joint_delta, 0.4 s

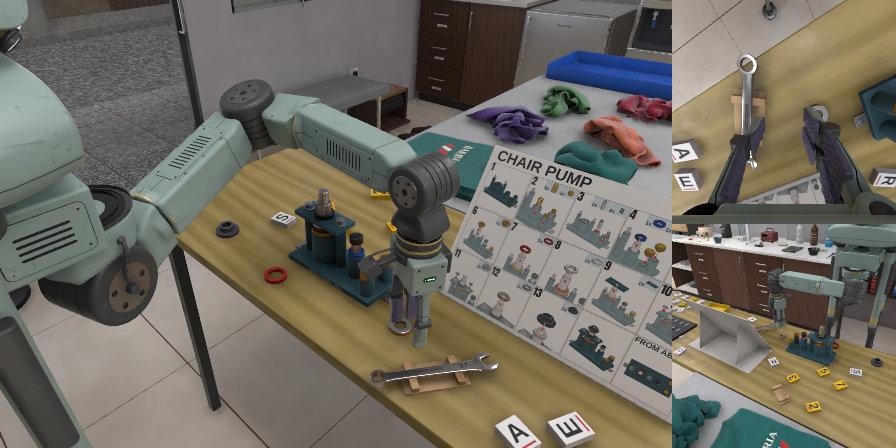R joints -20 108 84 114 71 88 114, 560 -281 65, 0 0 -100, 49 87 0, 48. Torso joints 579. Base. Camera 107 -588 598, 58 61 -54, 71 -70 -2

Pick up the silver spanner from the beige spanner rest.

R579507509483496495513484 T499 B500500500
